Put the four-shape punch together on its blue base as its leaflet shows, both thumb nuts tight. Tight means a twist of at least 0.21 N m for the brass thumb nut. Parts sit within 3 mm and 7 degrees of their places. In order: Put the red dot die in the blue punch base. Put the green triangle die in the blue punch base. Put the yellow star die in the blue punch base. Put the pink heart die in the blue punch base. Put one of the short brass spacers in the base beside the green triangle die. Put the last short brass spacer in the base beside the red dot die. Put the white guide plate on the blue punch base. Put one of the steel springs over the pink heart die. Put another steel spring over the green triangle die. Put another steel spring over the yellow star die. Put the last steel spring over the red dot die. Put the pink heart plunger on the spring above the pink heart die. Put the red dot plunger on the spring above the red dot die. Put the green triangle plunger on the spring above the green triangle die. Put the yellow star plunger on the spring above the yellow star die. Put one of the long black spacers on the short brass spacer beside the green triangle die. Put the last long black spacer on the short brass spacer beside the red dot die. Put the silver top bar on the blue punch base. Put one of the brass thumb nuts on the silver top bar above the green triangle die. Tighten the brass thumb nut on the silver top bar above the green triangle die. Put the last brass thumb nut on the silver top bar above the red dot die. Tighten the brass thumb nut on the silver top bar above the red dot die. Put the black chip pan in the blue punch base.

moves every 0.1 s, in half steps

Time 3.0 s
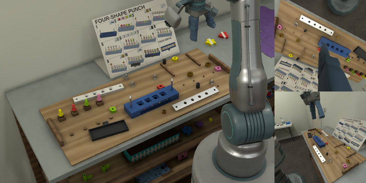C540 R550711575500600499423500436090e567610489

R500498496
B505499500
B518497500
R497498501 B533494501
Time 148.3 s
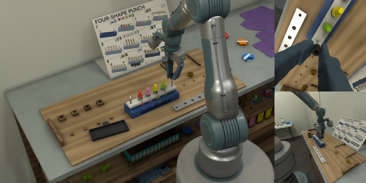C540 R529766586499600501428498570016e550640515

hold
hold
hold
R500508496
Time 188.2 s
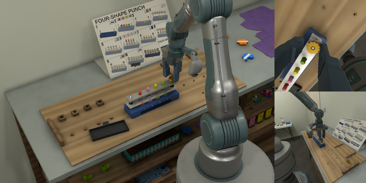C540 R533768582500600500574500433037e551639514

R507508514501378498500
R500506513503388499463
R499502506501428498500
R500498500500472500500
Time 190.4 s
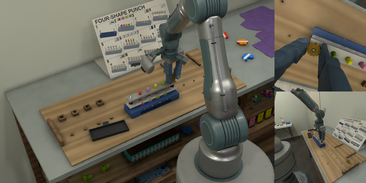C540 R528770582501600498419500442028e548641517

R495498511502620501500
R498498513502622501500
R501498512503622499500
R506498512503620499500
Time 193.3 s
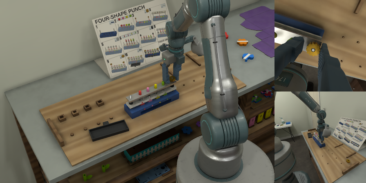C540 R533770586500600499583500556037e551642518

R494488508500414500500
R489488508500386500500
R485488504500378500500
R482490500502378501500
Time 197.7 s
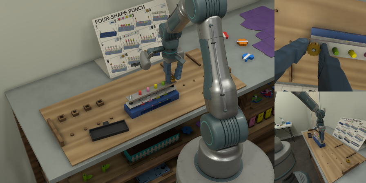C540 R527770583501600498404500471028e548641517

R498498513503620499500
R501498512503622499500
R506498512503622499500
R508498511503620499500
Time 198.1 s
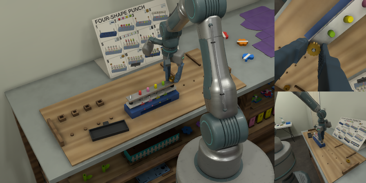C540 R527770586500600498412501547028e548642519

R511498510503620499500
R513498506501620498500
R514498502501620498500
R515498501501620498500
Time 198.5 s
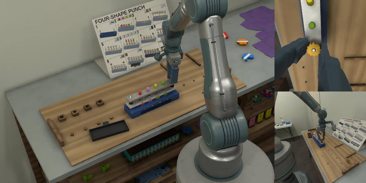C540 R529770588499600499480501598028e549642520

R515498496501622498500
R516498494501622498500
R513498491499620497500
R512498488499612497500
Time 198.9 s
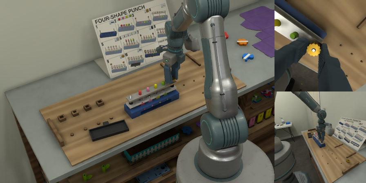C540 R533770587500600500571500571028e550642519

R507498490500572500500
R503498495500528500500
hold
hold
R502498496500498500510
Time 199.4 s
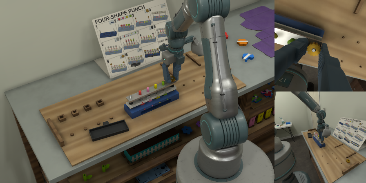C540 R533770586500600500585500553028e551641518

R502498496500498500509
hold
hold
R498496499500494500500
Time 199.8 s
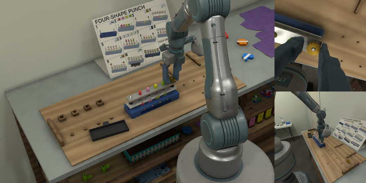C540 R534770586500600500584500554037e551641518

R496492505500456500500
R494490508500414500500
R490488506500394500500
R487488505501390498500
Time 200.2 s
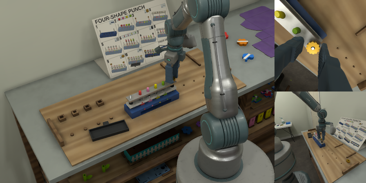C540 R532769588500600499548501588037e550642519

R484492501501388498500
R484496497500388500500
R485498495499388502500
R486498493499388502500
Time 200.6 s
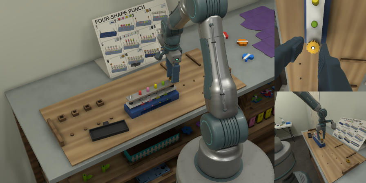C540 R529768588500600499459501591037e549642519

R487498490500390500500
R489496486500390500500
R491496482500390500500
R493498481499388502500
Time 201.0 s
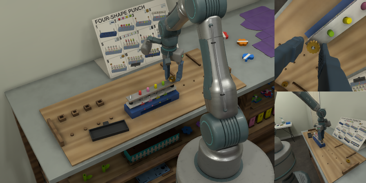C540 R527768586501600499409501542037e548642518

R497498483499388502500
R501496483500388500500
R504500482500390500500
R507506481500390500500
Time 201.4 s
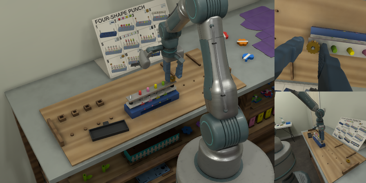C540 R527768583501600500407500463037e548640515

R510508487500390500500
R511506490500396500463
R508502493498434499500
R504500495498474499500
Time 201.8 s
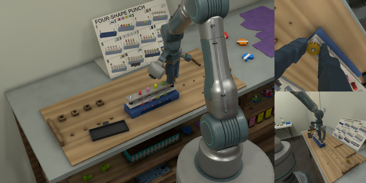C540 R529770581500600499453500412028e549640515

R501498498
hold
hold
R496498500500550500500
R491498505500598500500
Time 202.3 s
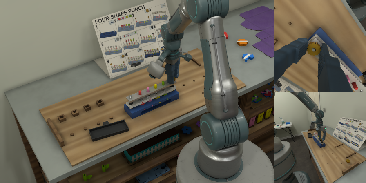C540 R529770581500600499451499413028e549640516

R492498507502618501500
R493498510503618499500
R497498512503620499500
R499498511503620499500
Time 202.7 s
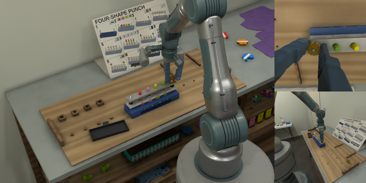C540 R527770584500600498400500491028e548642518

R504498511503618499500
R506498510503618499500
R509498509503620499500
R511498505501614498500
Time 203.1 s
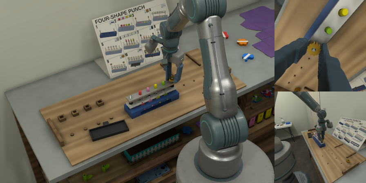C540 R528770587500600499429501570028e548642519

R510498502500584500500
R507498499500550500500
R505498498501534498500
R505498498501530498500
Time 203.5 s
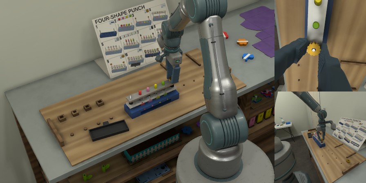C540 R529770588500600499468501595028e549642519

R505498498501530498500
R505498498500530500500
R505498498500530500500
R506498496500530500500
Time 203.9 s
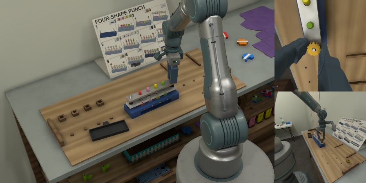C540 R530770588500600499490501599028e549642520

R506498496501532498500
R506498496501532498500
R506498496500532500500
R506498496500530500500
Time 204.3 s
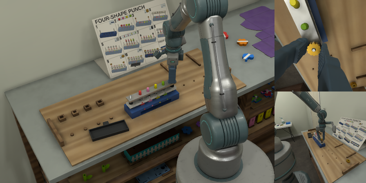C540 R531770588500600500512500599028e550642519

R504498495500522500500
R504498495498516499500
R499498497500494500500
hold
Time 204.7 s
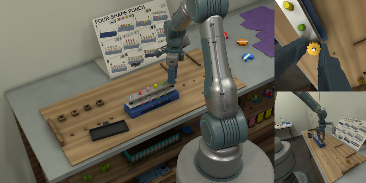C540 R531770588500600500521500598028e550642519

hold
hold
hold
R499498497500512500500
R502498496498524499500
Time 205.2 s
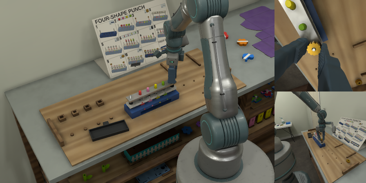C540 R531770588500600500519500598028e550642519

R502498496498522499500
hold
hold
hold
hold
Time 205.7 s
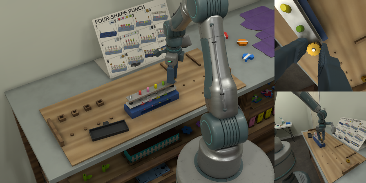C540 R531770588500600499529500596028e550642519

R500498496500508500500
R502498496500516500500
hold
R500498496500506500500
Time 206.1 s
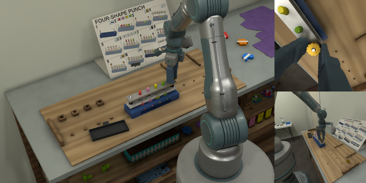C540 R531770588500600500535500594028e550642519

R500498496
hold
hold
R500498496500508500500
R503498495500516500500
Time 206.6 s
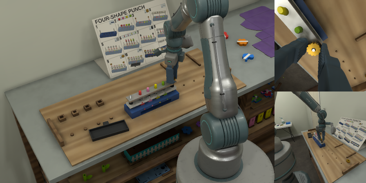C540 R532770588500600500538500593028e550642519

hold
hold
R500498496
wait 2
R500498496498502499510
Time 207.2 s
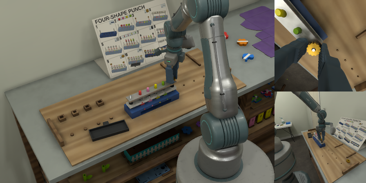C540 R532770588500600500542500591028e550642519

R500498496500502500508
hold
hold
R497496496498476499500
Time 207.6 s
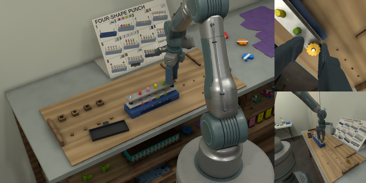C540 R532770588500600500542500591036e550642519

R493492501498434499500
R486488502500404500500
R483488499500392500500
R485492495500392500500
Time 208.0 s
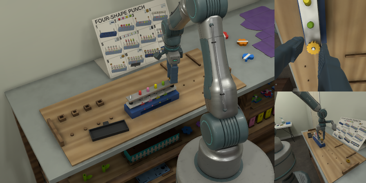C540 R529769588501600499475501597036e549642519

R486500493500392500500
R489504490499392502500
R492508485500394500500
R495506487500418500464
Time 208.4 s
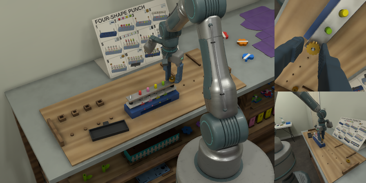C540 R527770587501600499419501559036e548642519

R498500490500458500500
hold
hold
hold
hold
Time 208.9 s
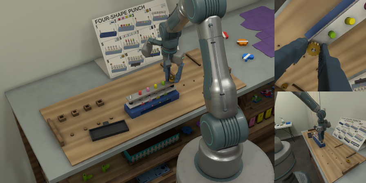C540 R527770586500600499410501543028e548642519

hold
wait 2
R500496500500514500500
R500496500500526500500
R502496501500532500500
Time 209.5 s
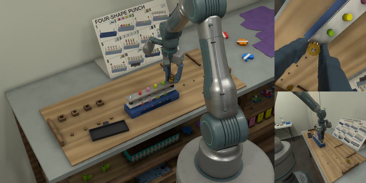C540 R527770586500600499415501553028e548642519

R502498501500532500500
R502498501500534500500
R502498501501534498500
R502498501501534498500
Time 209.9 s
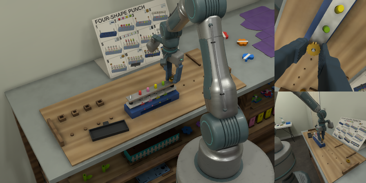C540 R528770587500600499428501569028e548642519

R503498499500532500500
R503498499500526500500
R501498498500516500500
R501498498500512500500
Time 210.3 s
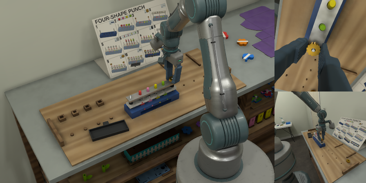C540 R528770587500600499442501581028e548643519

R501498498500512500500
R501498498500512500500
R501498498501512498500
R501496498501520498500
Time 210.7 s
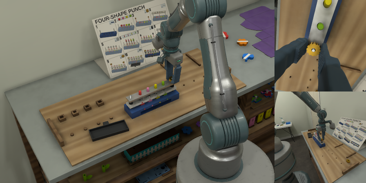C540 R528770587500600499450501586028e548643520

R503496499500528500500
R503496499500532500500
R504498500500532500500
R504498500500532500500
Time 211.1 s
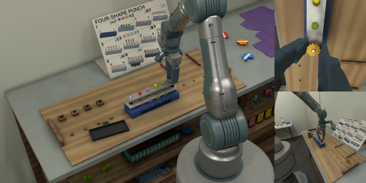C540 R529770588500600499467501595028e549643520

R505498498500532500500
R504498497501526498500
R502498496501518498500
R500498496500512500500
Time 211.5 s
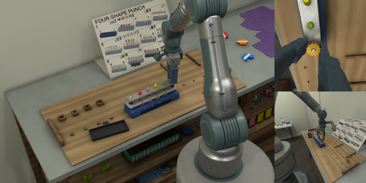C540 R530770588500600500486500599028e549642520

R502498496500510500500
R502498496500512500500
R502498496500514500500
R502498496500520500500
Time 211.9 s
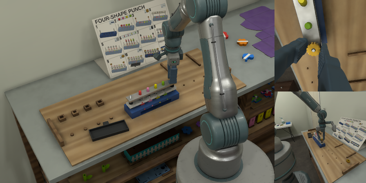C540 R530770588500600500495500600028e549642519

R504498497498528499500
R504498497498532499500
R504498497500532500500
R504496497500532500500
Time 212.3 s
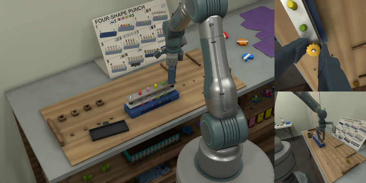C540 R530770588500600499514501599028e549642520

R506496496500534500500
R506496496500534500500
R504498495500532500500
R503498495500524500500
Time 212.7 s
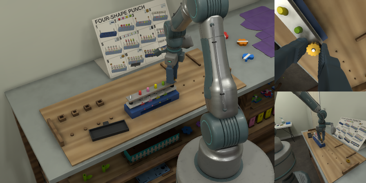C540 R532770588500600500539500592029e550642519

R502498496500516500500
R500498496500512500500
R500498496500512500500
R502498496500512500500
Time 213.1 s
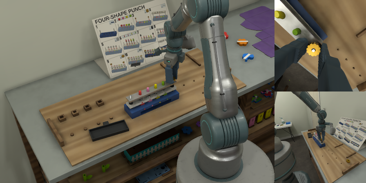C540 R532770588500600500547500588028e550642519

R502498496498514499500
R502498496498520499500
R502498496500528500500
R503498495500532500500
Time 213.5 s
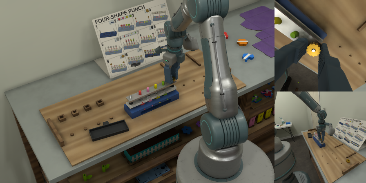C540 R532770587500600499558500581028e550642519

R504496495500532500500
R505496494500532500500
R503496493500532500500
R501498494500526500500
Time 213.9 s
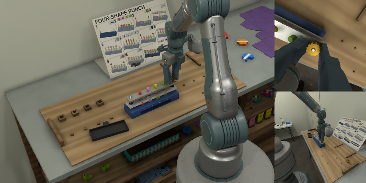C540 R533770587500600500575500566029e550642519

R500498496500516500500
R500498496500512500500
R500498496500512500500
R500498496500512500500
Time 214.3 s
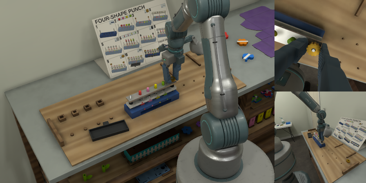C540 R533770586501600500582500557028e550642518

R500498496500510500500
R500498496499506502500
hold
R499498497500502500500
hold
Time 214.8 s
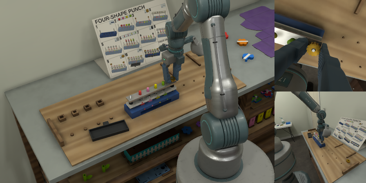C540 R533770586500600500584500554028e550642518

hold
R499496497500500500510
R499496497500500500508
hold
hold
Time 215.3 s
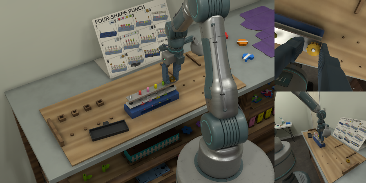C540 R533770586501600499584500554036e550642518

R499496497500492500500
R496494503500454500500
R495490506500412500500
R490488506500388500500
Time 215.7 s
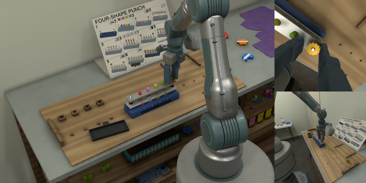C540 R532769588501600499554500584036e550642519

R487488505500384500500
R484492501500386500500
R484496497500386500500
R484502492499386502500
